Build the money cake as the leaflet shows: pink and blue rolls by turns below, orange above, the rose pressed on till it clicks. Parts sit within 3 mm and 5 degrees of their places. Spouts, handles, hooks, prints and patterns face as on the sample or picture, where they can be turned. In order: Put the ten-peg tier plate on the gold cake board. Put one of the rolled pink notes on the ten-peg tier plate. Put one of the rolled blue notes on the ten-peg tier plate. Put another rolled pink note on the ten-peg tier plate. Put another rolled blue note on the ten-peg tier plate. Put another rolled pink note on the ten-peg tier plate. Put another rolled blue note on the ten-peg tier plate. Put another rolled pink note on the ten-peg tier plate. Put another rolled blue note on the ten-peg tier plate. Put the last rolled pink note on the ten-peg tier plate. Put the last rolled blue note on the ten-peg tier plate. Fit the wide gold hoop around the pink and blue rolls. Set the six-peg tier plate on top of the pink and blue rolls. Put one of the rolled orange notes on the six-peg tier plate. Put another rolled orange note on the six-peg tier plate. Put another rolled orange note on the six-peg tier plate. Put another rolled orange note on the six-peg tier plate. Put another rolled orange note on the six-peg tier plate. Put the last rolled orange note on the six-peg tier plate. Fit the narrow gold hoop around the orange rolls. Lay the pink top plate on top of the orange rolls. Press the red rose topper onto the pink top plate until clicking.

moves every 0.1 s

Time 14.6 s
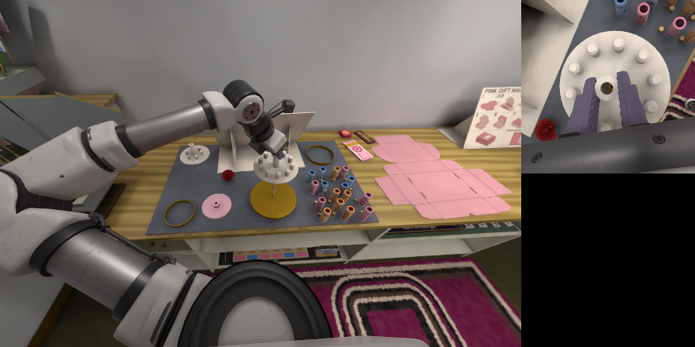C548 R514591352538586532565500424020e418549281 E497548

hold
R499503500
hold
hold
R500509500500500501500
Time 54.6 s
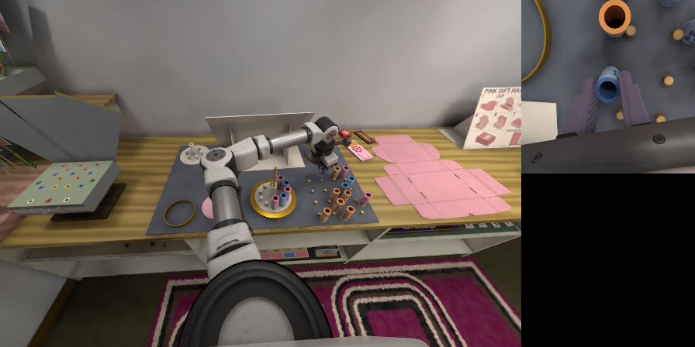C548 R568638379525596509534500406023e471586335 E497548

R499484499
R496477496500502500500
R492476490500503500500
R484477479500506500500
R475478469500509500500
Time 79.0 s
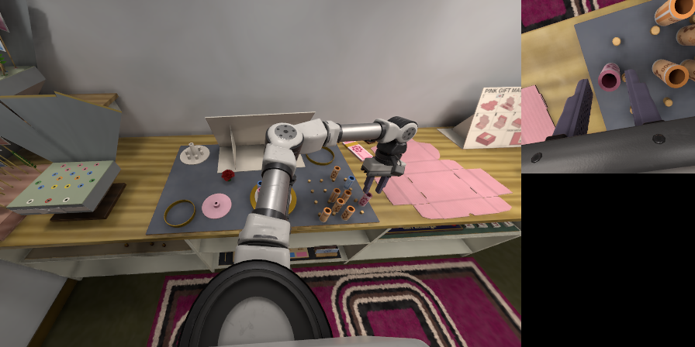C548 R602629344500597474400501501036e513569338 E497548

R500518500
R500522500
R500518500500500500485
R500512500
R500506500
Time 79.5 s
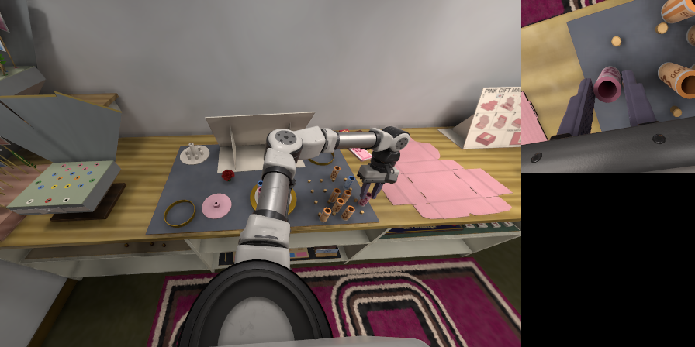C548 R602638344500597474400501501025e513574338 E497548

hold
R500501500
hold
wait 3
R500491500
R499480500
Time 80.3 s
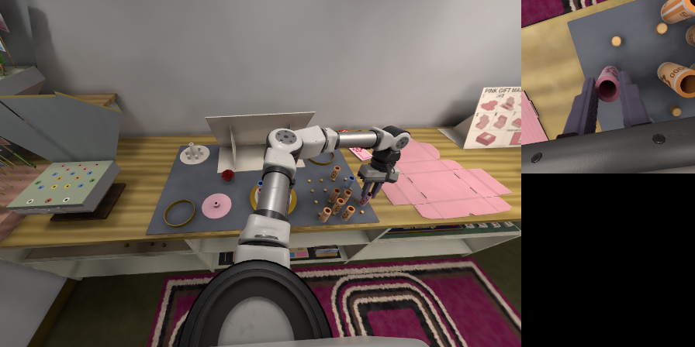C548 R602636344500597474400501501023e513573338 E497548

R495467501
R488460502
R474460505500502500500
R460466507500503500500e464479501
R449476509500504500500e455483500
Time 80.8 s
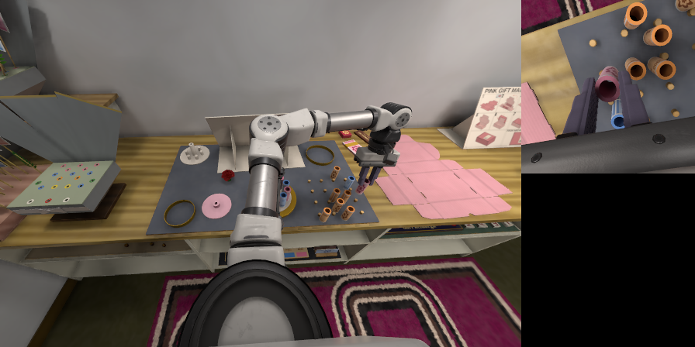C548 R592619345500597474400501503023e504564339 E497548

R445483509500504500500
R442490509500505500500
R442493509500505500500
R442496510499505501500
R442497510499504501500
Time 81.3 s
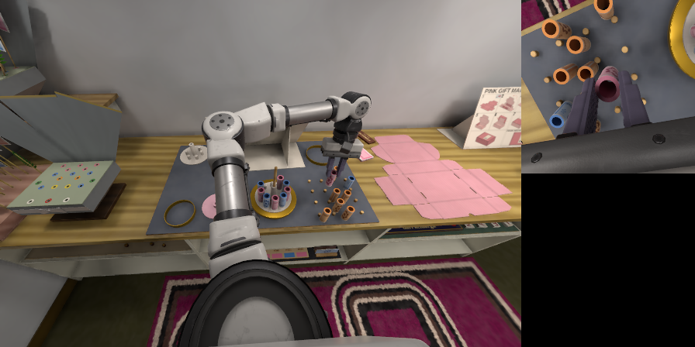C548 R560614351498597475401501512023e478561336 E497548

R442497510500504501500
R441496510500505500500
R441496510500505500500
R442497510500504500500e460498480
R442497510500504501500e464487477
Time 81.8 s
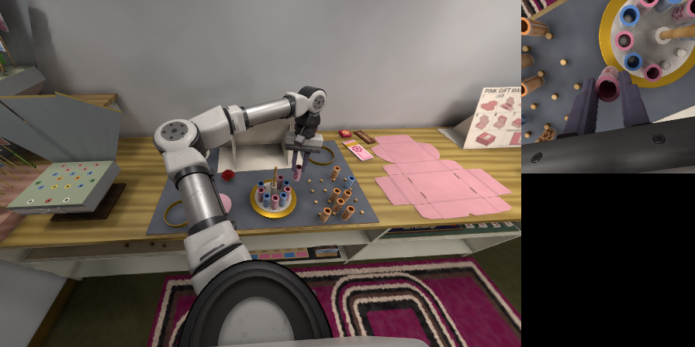C548 R531612356496597475402501519023e456561328 E497548

R442498510500505501500e468480475
R444501509500505501500
R449504508499504500500
R462508507499503500500
R476510505
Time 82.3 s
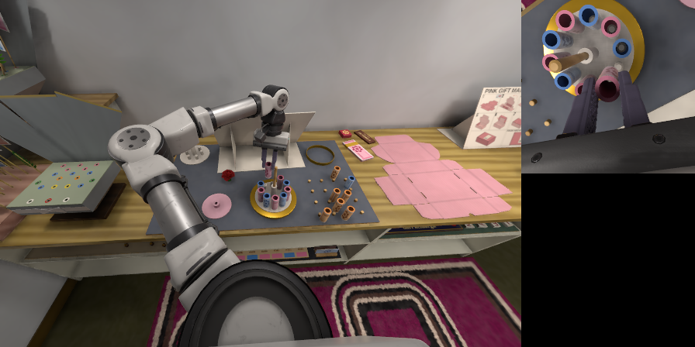C548 R507614361494597475403501526023e441557317 E497548

R489508502
hold
hold
hold
R500509500
R500519501
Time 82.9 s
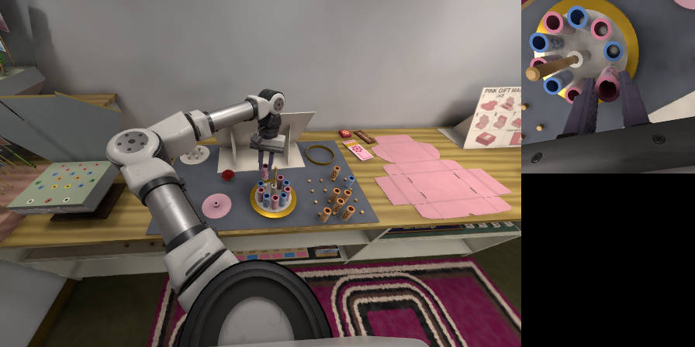C548 R504618361494597475403500526023e440559317 E497548

R501528501
R501529501
R500526500
R500521500
R500517500
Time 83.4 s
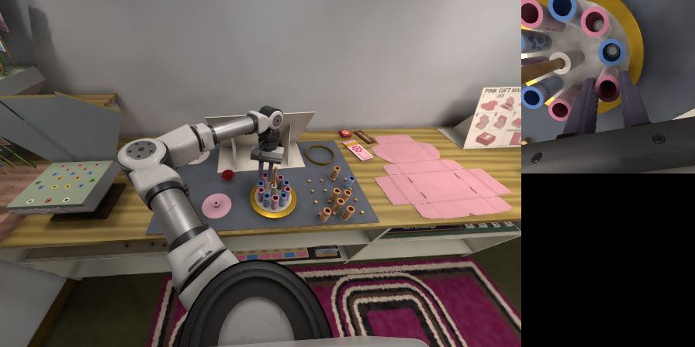C548 R505629362494597475403501526023e439566318 E497548

R500514500501500500509
R500509500
hold
hold
hold
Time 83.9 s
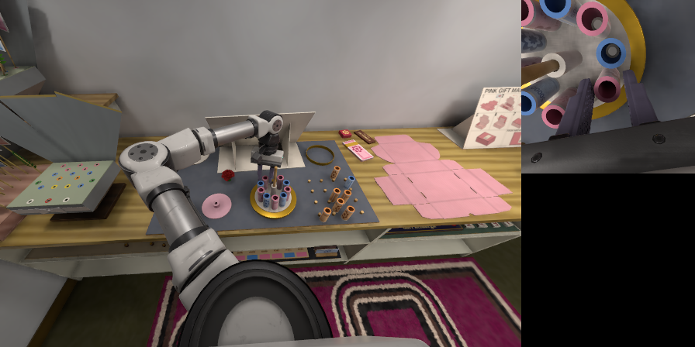C548 R505633362494597476403500526032e439567318 E497548

hold
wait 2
R500490500
R501481500500500500504
R506477500
R513481500500498500500
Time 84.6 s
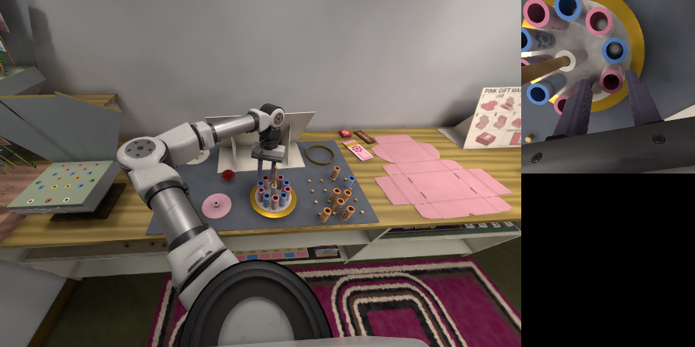C548 R505627362494597476403500526036e440565318 E497548

R529486501499496500500
R543493502499493500500
R555498502500492500500e535497524
R558502503500492500500
R559503503500492500500
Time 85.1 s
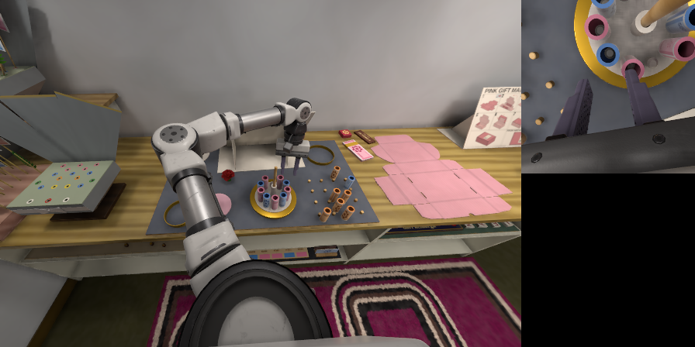C548 R527624362496597475401500515036e454562327 E497548

R559505502500491500500
R559505502501491500500
R559506502501491499500
R558505503500492499500
R558505503500491500500
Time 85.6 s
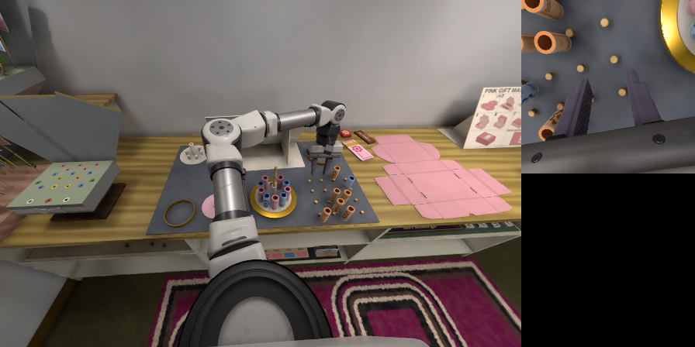C548 R557626363501597474400500500036e476565337 E497548

R559505503500491500500
R559506502501491500500
R556505502501492499500
R552505502501493499500
R541503503500494499500
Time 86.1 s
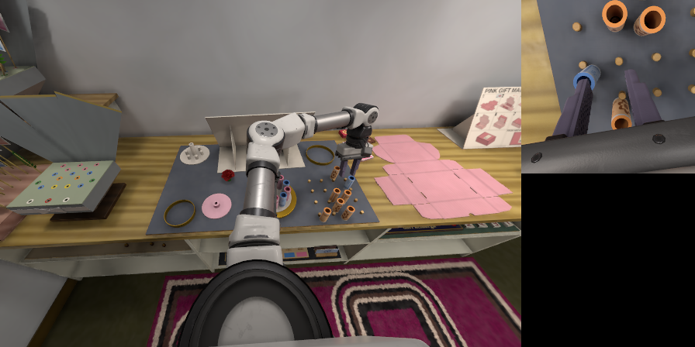C548 R588629364505597475401501484036e502568339 E497548

R528503502500496500500
R514501501
hold
hold
hold
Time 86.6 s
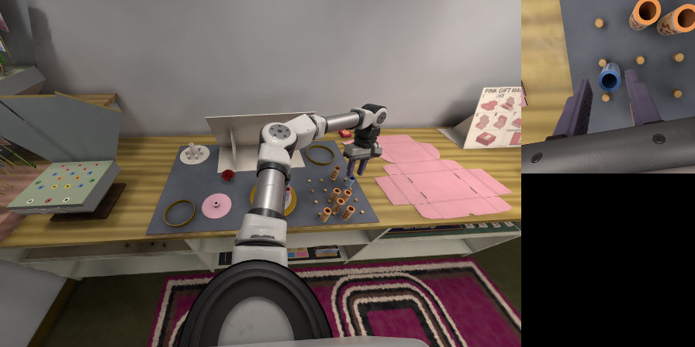C548 R594629364505597475402501482036e509569339 E497548

hold
R500509500
R500518500
R500522500
R500518500500499500485
R500512500
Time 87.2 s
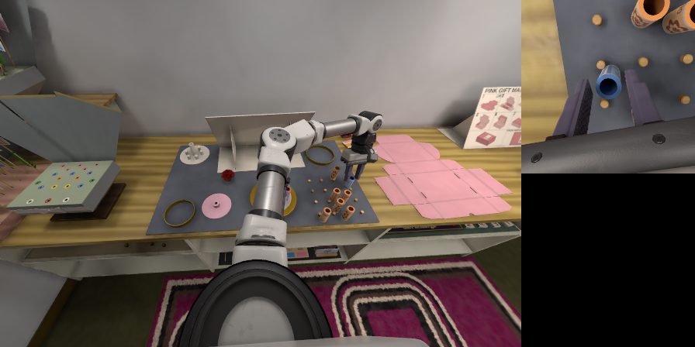C548 R594636364505597475402501481036e509573339 E497548

R500507500
hold
hold
hold
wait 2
R500492500e498492499
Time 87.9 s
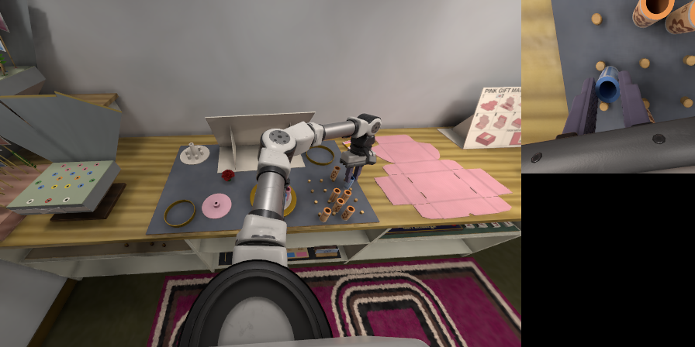C548 R594638364505597475402501481023e510574339 E497548

R499482500
R493475500500497500500
R484476499500493500500
R471479500500488500500
R462482500500484500500
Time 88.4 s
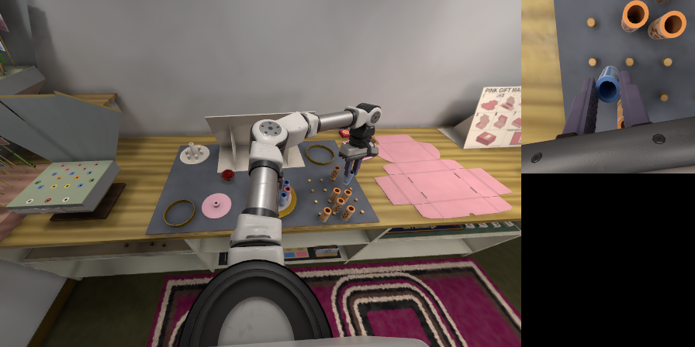C548 R588627364508597476404501472023e501567339 E497548

R456485500500481500500
R455487499500480500500
R454488499499480500500
R454489499499480500500
R454490500500480500500
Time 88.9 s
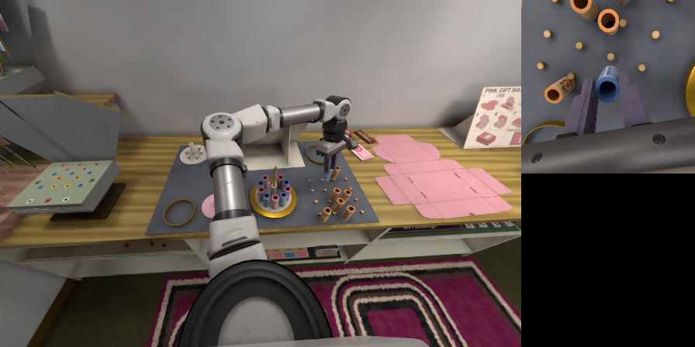C548 R565621364516597479419501441023e474561335 E497548

R454490500500480500500
R454490500499480500500e455486478
R454490500499480500500
R454491499500480500500
R454491500500480500500
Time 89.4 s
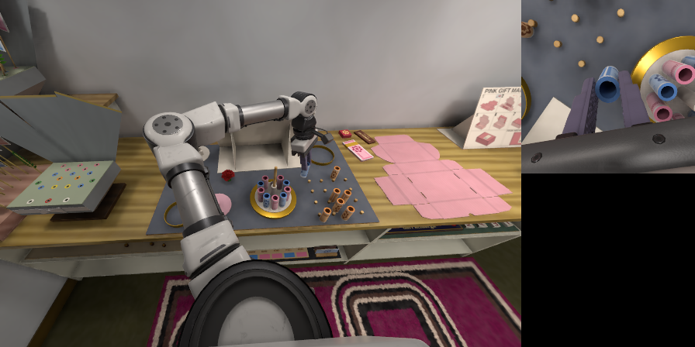C548 R541616364522597486445501416023e452555324 E497548

R454491500500480500500
R455492500500481500500
R456495500500481500500
R459499500499483500500
R468504500499487500500
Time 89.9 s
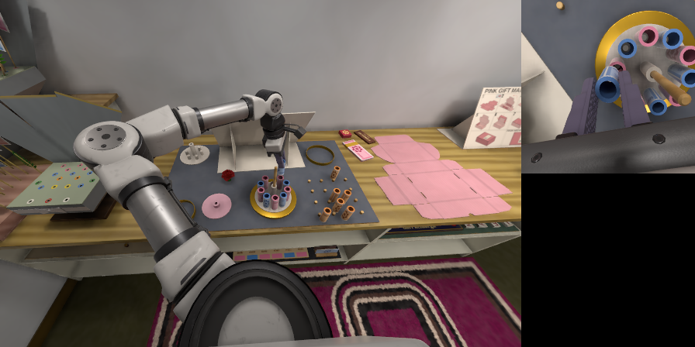C548 R519613365526596494476501403023e435551309 E497548

R479507500500491500500
R490506500
hold
hold
hold
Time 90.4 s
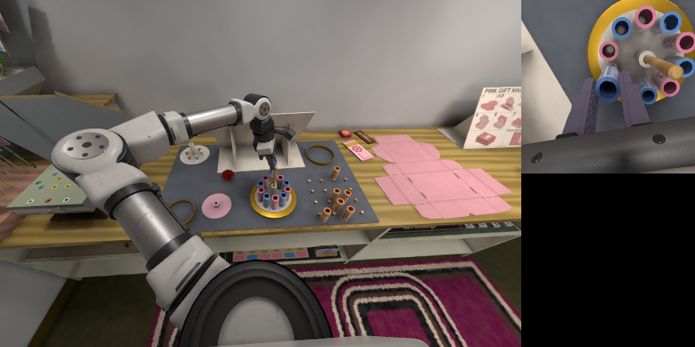C548 R513615365526596496484501401023e431551305 E497548

R500510500
R500520500
R500528500
R500529501
R500525500
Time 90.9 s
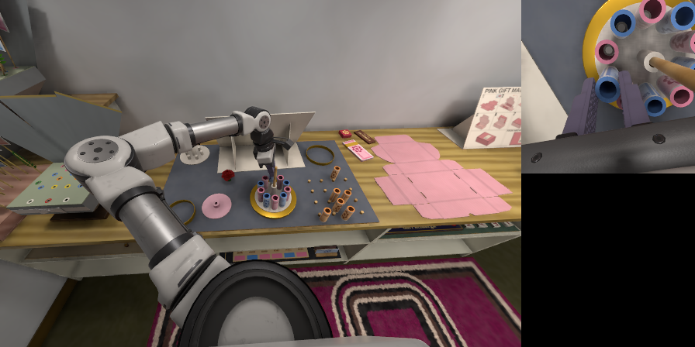C548 R513626365526596496484501401023e431556307 E497548

R500520500
R500516500
R500515500500500500508
R500509500e502500502
Re501496500
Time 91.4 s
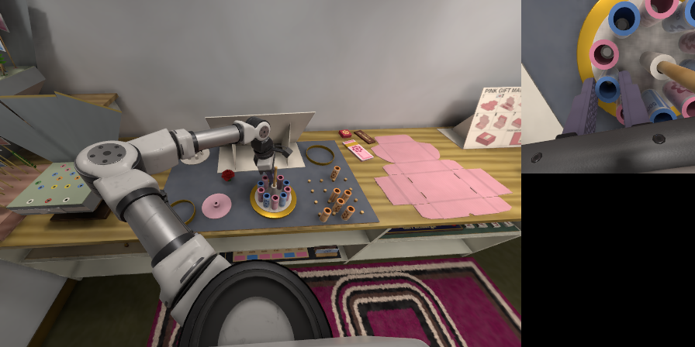C548 R513633365526596496484500401023e431559308 E497548

hold
hold
hold
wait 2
R500490500
R501479500
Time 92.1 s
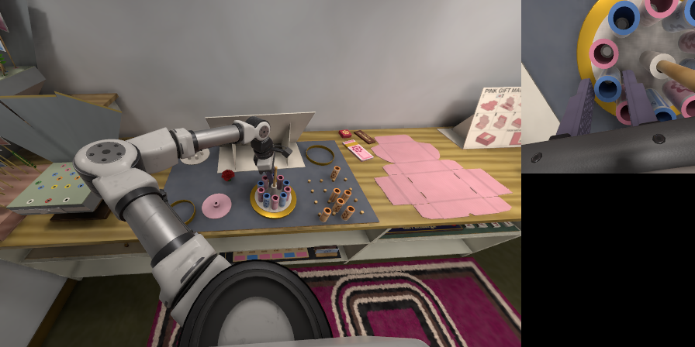C548 R513633365526596496484500401031e431558308 E497548

R502468501500499501500
R506463502500499501491
R519462505500499502500
R532467508500499503500
R545480511500498505500
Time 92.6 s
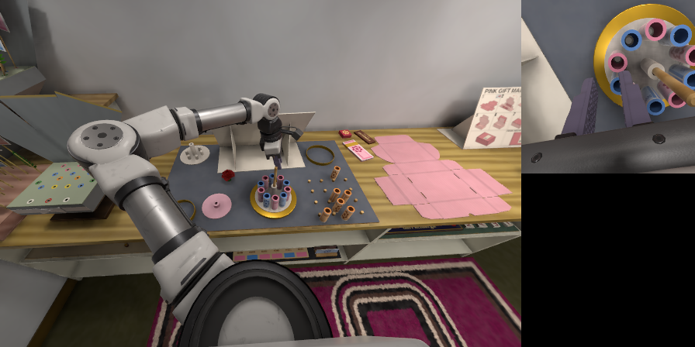C548 R520615367524597497485500401022e437549311 E497548

R552493513501498505500e542497535
R554503516501498506500e545509538
R553508519501497505500
R551512523501497506500
R549513526501497506500
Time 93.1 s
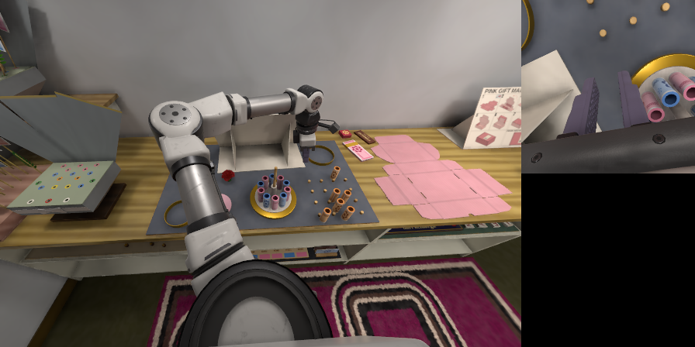C548 R546616375514599498490500401022e461550328 E497548

R545515531501497506500
R542516534501497505500
R540519536501498505500
R537523537501498505500
R532529534501498504500
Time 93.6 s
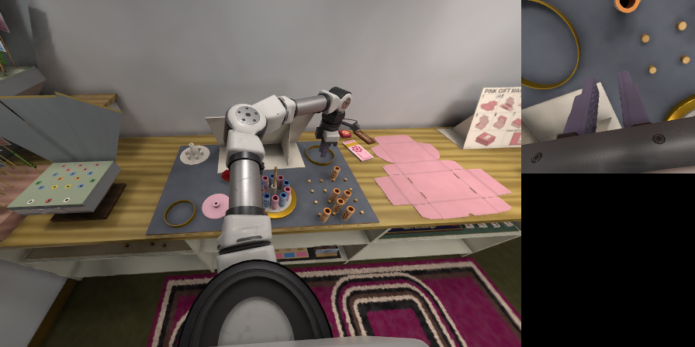C548 R568624391504600499494500400022e493558338 E497548

R526533528501498504500
R516530518
R508524510
R501514505
hold
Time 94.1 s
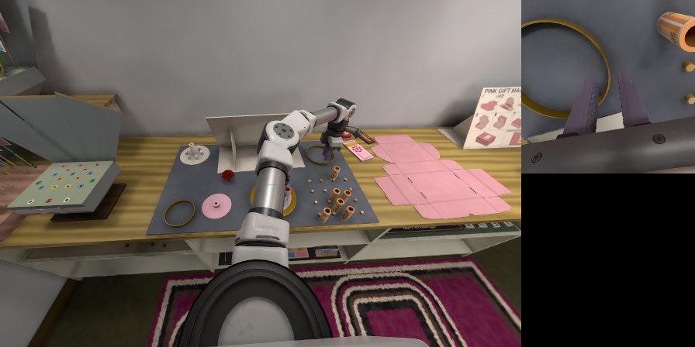C548 R576637400501600500496500400022e510568339 E497548

hold
hold
hold
R500506500
R500514500
R500520500
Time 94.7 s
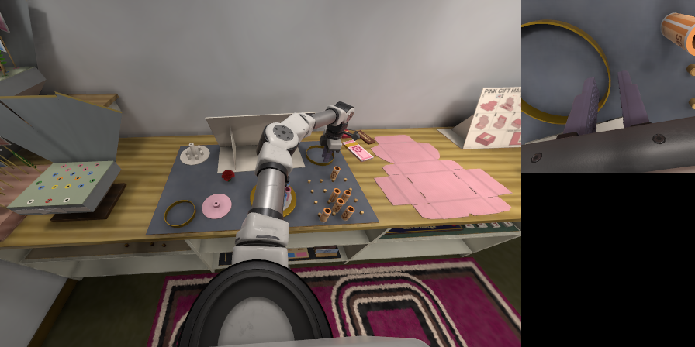C548 R576640400501600500496500400022e510570339 E497548

R500521500
R500519500
R500515500500500500478
R500509500
R499505500
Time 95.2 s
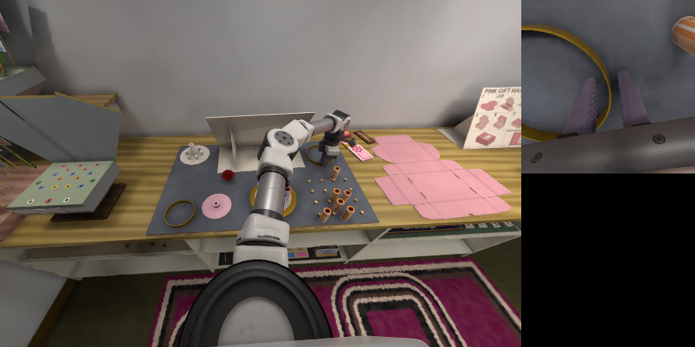C548 R576648400501600500496500400022e510574339 E497548

hold
hold
hold
hold
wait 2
R500490500
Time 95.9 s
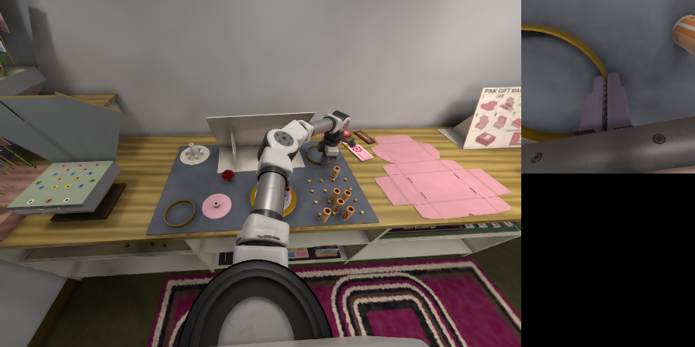C548 R576648400501600500496500400002e510574339 E497548

R500479499
R497464495500499500500
R494455491
R488451484500497500500
R484453476500496500500
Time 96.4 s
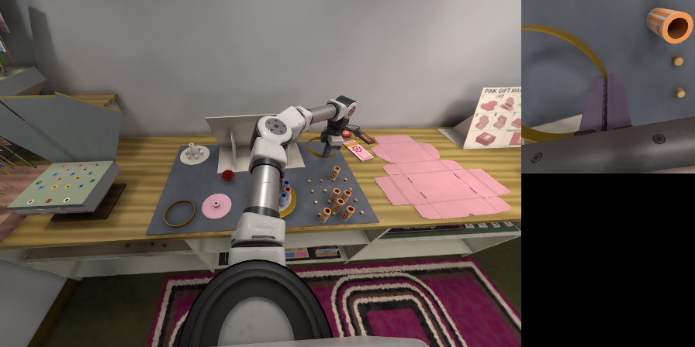C548 R574631396501600501498501400002e503563339 E497548

R479459469500495501500
R476463465499495500500
R473469461499494500500
R471473458499493500500e456477486
R471477456499493500500e455487486
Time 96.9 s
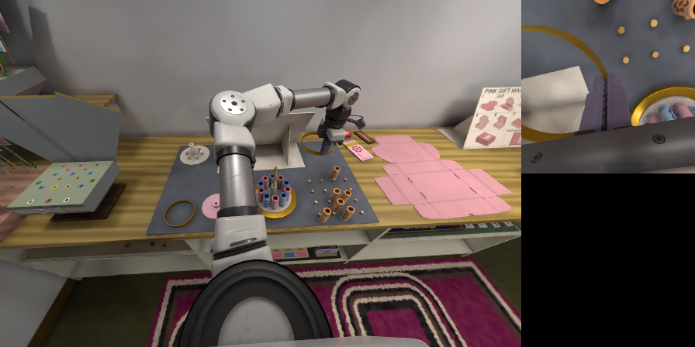C548 R563614380501600501506501400002e482548334 E497548

R470479457499493500500e454499487
R469479457499493500500e457500486
R468480458499493500500e457505485
R467480458499493500500e460501482
R465482459499493500500e460496477
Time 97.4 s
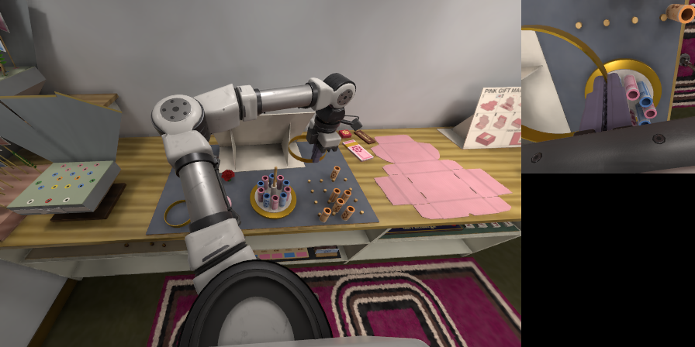C548 R545602357501600501519501402002e459547326 E497548

R461483461499493500500
R459485464499493500500
R457490467499493500500
R458496471499493500500
R467506479499495500500
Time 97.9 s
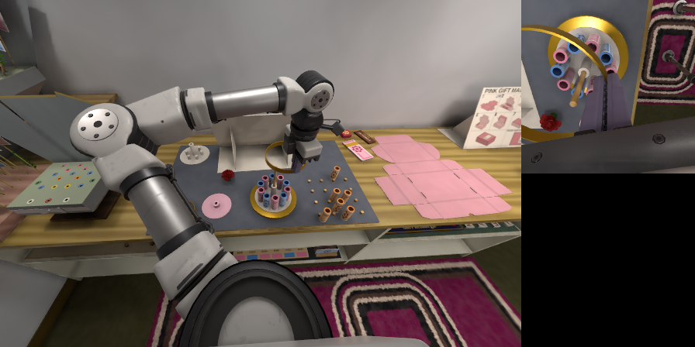C548 R526596341501600501530500405002e438544309 E497548

R478517487499497500500
R490531494
R497542498500499500500
R500548500
R500548500
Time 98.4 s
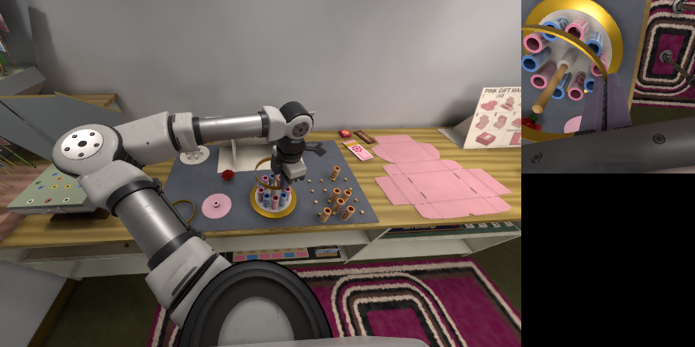C548 R518612336500600500534500406002e432551307 E497548

R500539500
R500526500
R500513500
hold
hold
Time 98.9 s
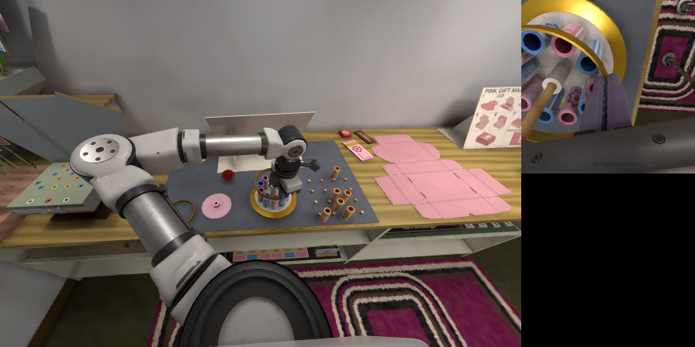C548 R518625336501600500534500406002e432556308 E497548

hold
hold
R501503500
R501507499500499500500
R501509499
R500509499
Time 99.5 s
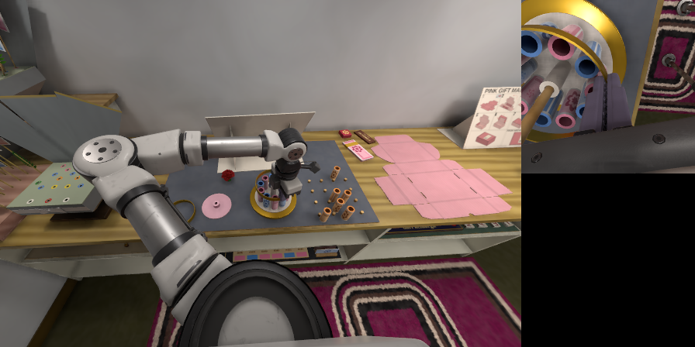C548 R519627335501600500535500406002e432557309 E497548

R500506499
R501503499
R501501498
R501501497
R500501498
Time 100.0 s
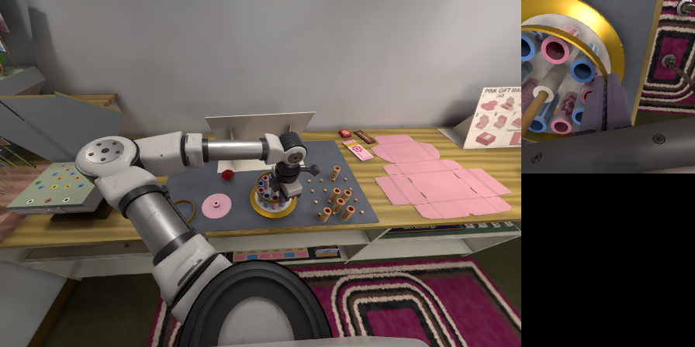C548 R519628335501600500535500406002e432558309 E497548

R500502499501500500500
R500506500502500500500
R501509500504500501500
R501511500506500502500
R501512500507499503500
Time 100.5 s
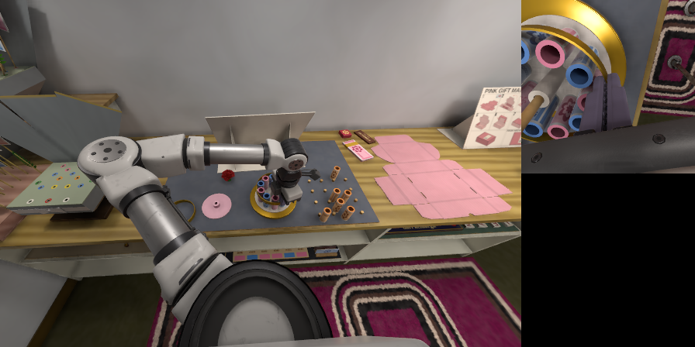C548 R519631334500600504535504406002e433558310 E497548

R500513500505499502500
R500513500
R500512500501500500500
R500511500
R500511501
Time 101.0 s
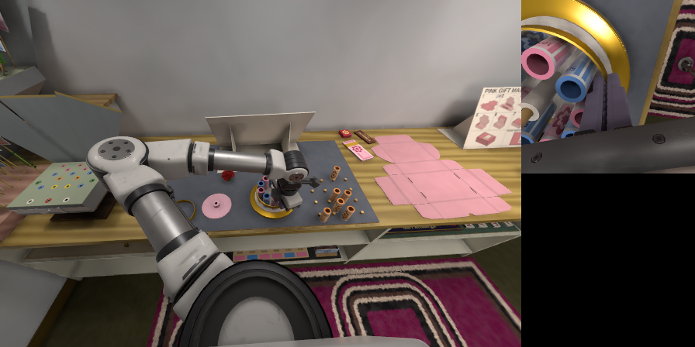C548 R519638334498599510536510407002e434560311 E497548

R500511501
R500510501
R499509501
R500506501
R500504500
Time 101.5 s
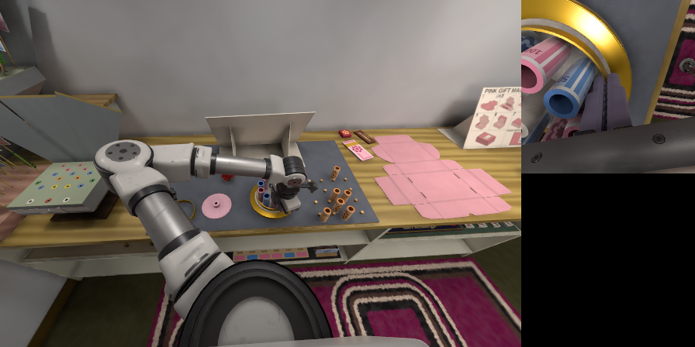C548 R519643335498599510535510407002e434562312 E497548

R500503500
hold
hold
hold
R500500500500499500510
R500500500500499500507
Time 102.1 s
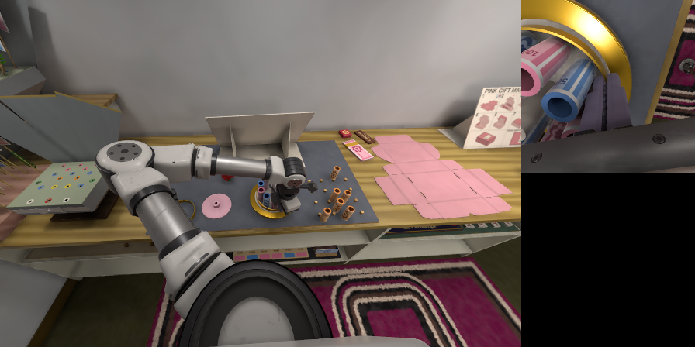C548 R519643335498599510536510407002e434563312 E497548

R500500499
hold
hold
hold
hold
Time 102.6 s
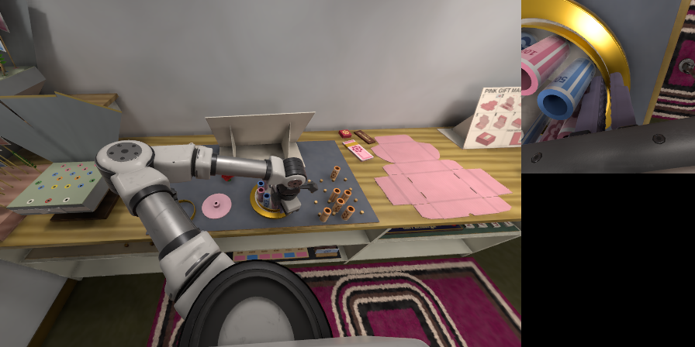C548 R519643334498599510536510407007e434562312 E497548

hold
R500498501
R500495501
R500492500
R500490500
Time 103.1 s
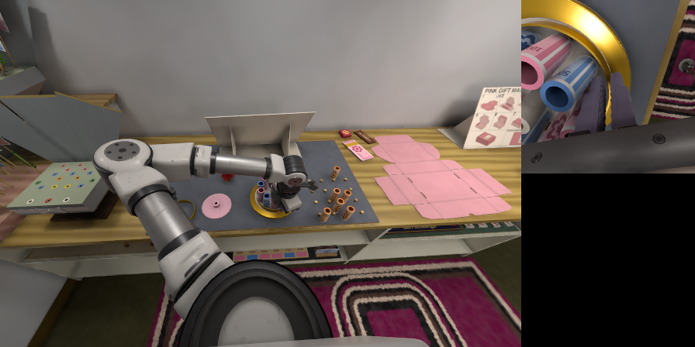C548 R519641335498599510536510407007e434561312 E497548

R500490499
R501492497
R502496493
R504500490
R505504489499501500500
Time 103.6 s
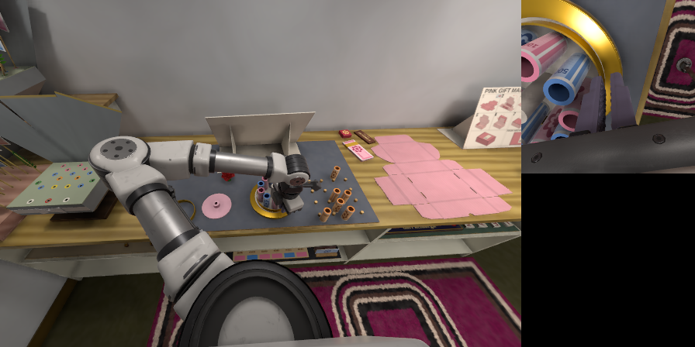C548 R520638332498599510536510407007e434560312 E497548

R504508491498501500500
R502510495497500499500
R501511498
R499508502
R498505504499500500500
